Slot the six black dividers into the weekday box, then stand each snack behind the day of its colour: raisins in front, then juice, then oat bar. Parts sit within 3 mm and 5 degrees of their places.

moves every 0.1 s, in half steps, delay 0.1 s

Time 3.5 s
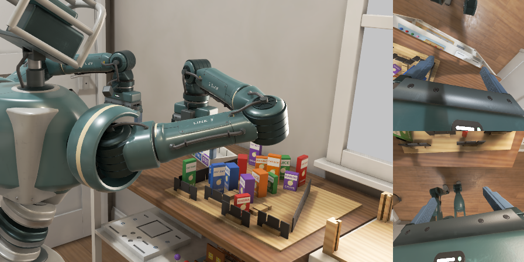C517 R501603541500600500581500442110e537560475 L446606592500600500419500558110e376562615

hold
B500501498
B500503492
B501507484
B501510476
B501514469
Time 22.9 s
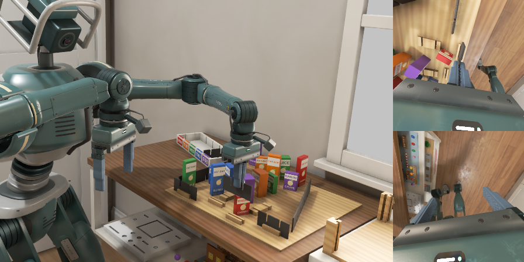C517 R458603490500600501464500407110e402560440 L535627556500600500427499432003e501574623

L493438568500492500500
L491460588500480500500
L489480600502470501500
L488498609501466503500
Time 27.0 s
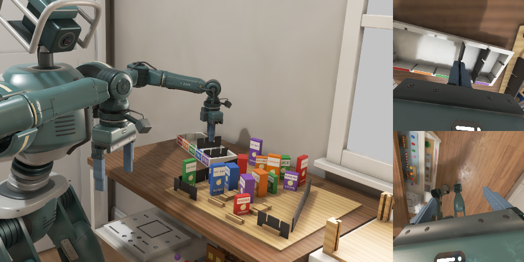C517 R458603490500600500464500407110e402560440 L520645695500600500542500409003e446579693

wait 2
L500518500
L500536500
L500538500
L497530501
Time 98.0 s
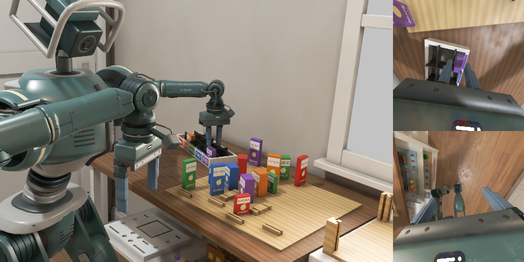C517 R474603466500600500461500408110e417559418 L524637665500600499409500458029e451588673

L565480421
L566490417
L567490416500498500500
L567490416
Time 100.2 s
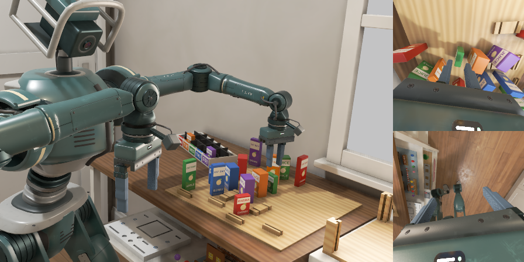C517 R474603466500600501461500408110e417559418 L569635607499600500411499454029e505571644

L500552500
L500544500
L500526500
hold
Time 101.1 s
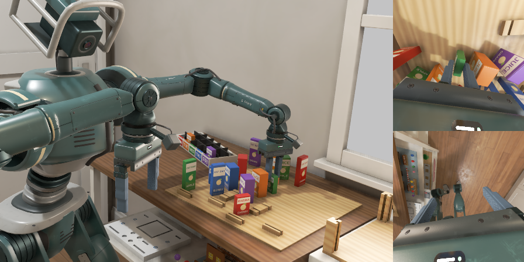C517 R474603466500600500461500408110e417559418 L569646607499600500411499454019e506574643

hold
hold
L500472500500500500497
L499442504500500500496
L495420509500500500508
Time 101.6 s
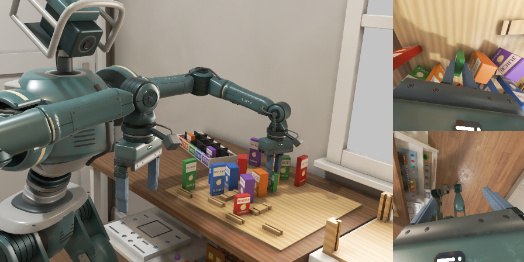C517 R474603466500600501461500408110e417559418 L569640608499600500411499454018e505572644

L488416517
L478420532
L468430548
L452448568
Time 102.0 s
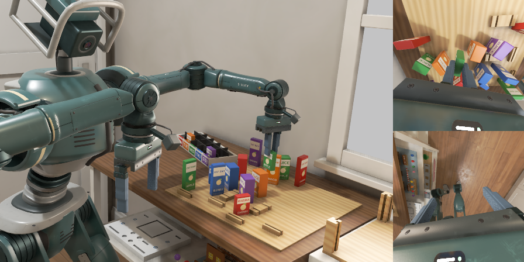C517 R474603466500600501461500408110e417559418 L565623614499600500411500454018e499569650

L442466583
L438486590500502500500
L437502592
L436510594
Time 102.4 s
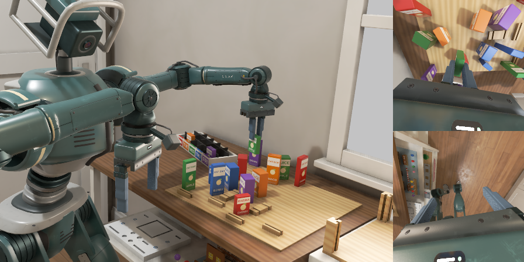C517 R474603466500600501461500408110e417559418 L554619630500600500411500455018e488573660

L436512594
L437512592e423542530
L437514592500502500500
L435514591
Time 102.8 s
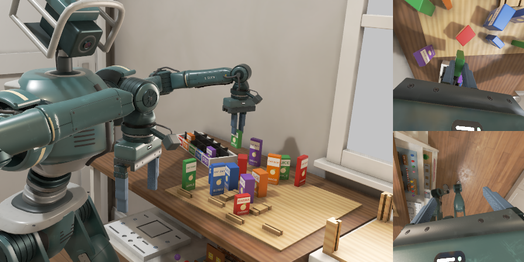C517 R474603466500600501461500408110e417559418 L538622652500600499410500456018e467583670

L435514591
L437514592502502501500e428512512
L436514594e430488511
L437512592e435478509
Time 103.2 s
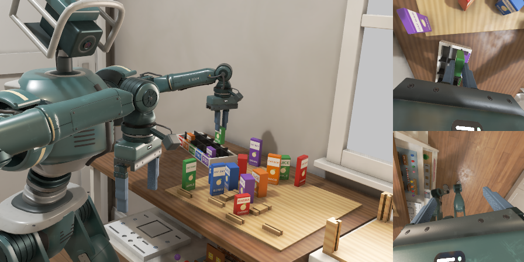C517 R474603466500600501461500408110e417559418 L524625672500600500410500457018e451586673

L438514590500502500500e437478505
L438516590
L442520585
L455524565
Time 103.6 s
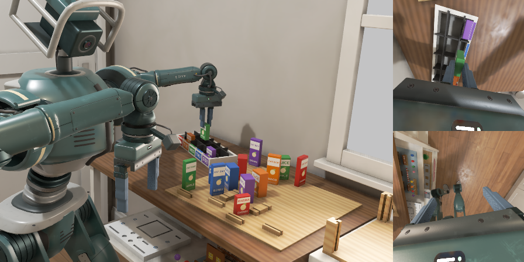C517 R474603466500600501461500408110e417559418 L511628692500600500409500458018e439583673

L470524542
L486516522
hold
hold
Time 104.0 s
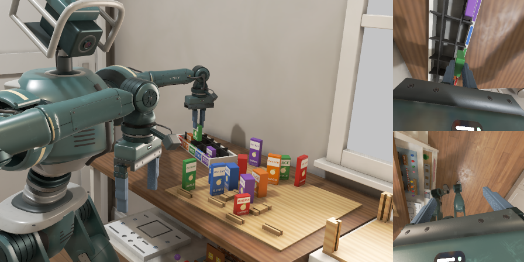C517 R474603466500600501461500408110e417559418 L507632698500600500409500457018e437583673

hold
hold
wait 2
L501520498
L501540498e496510499
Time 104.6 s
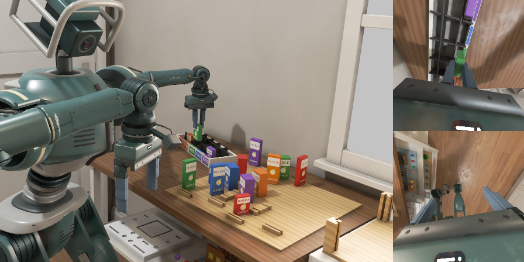C517 R474603466500600501461500408110e417559418 L507633697500600500409500458018e437584673

L500554500e496514499
L499556502e501516498
L497546501
L500530500
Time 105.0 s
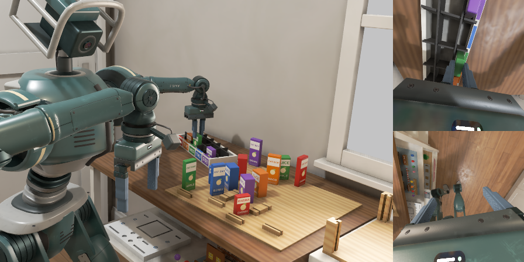C517 R474603466500600500461500408110e417559418 L507644697500600500410500457018e437586673

L500516500
L501504498
hold
hold
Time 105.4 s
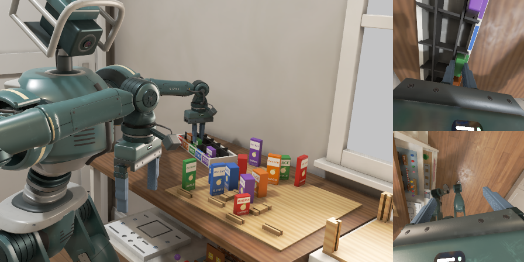C517 R474603466500600501461500408110e417559418 L507646697500600500410500457018e437587673

L500500500500502500511
hold
L500500500500500500500
hold
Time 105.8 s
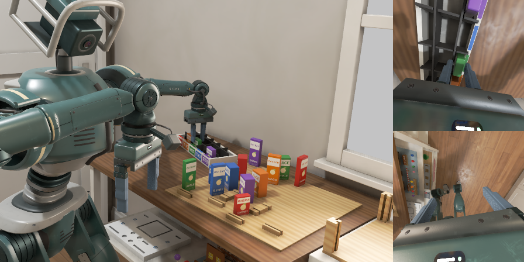C517 R474603466500600501461500408110e417559418 L507646697500600500409500458029e437587673

hold
hold
L501474496
L503452486500498500506
L505446468500492500500
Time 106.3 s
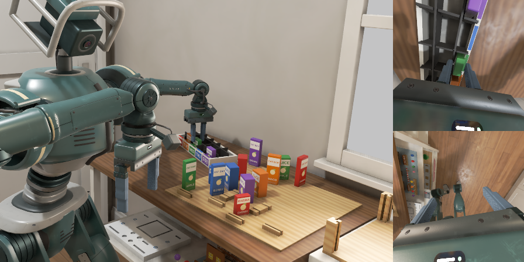C517 R474603466500600500461500408110e417559418 L508643697500600500409500458029e436585673

L509456450500484500500e494498500
L512474436500474500500e500506500
L515490429500466500500e504508499
L516498425500464500500
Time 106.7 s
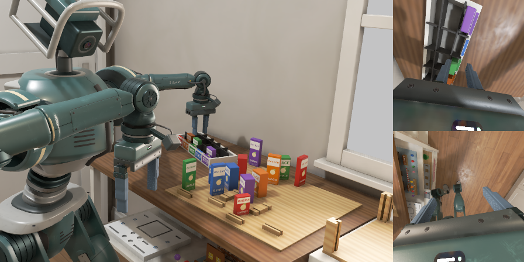C517 R474603466500600500461500408110e417559418 L510635685500600500416500445035e436586673

L516500425500464500500
L515502424498464499500
L515500423498462499500e521504501
L515500423500462500500e523502502
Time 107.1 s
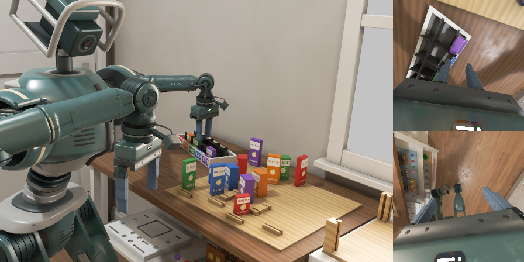C517 R474603466500600500461500408110e417559418 L513635669500600500434500425035e439585673

L516500425500464500500e527502501
L516500425498464499500
L516500425498462499500
L515500423497462501500
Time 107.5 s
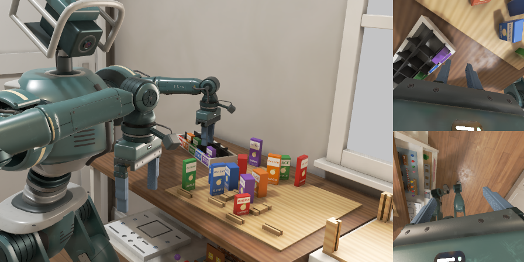C517 R474603466500600500461500408110e417559418 L516635653500600500457501410035e445585673

L515500423499464502500
L515500424500464500500
L515500424500462500500e548494496
L515500424498462499500e555498490
